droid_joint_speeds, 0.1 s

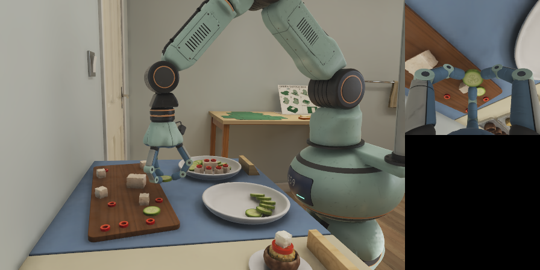R joints -11 35 97 2 43 -106, 497 112 55, -3 4 -100, -42 91 5, 33, tips 0 -24 132, 22 12 132, -21 12 132. Torso joints 291. Base. Camera 525 780 309, -17 -96 -20, -98 17 3

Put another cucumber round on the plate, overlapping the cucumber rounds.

[-0.07, -0.34, 0.73, 0.17, -0.24, -0.55, 0.87, 0.000, 0.000, 0.000, 0.000, 0.000, 0.000, 0.000, 0.000, 0.000, 0.000, 0.000, 0.000, 0.00]
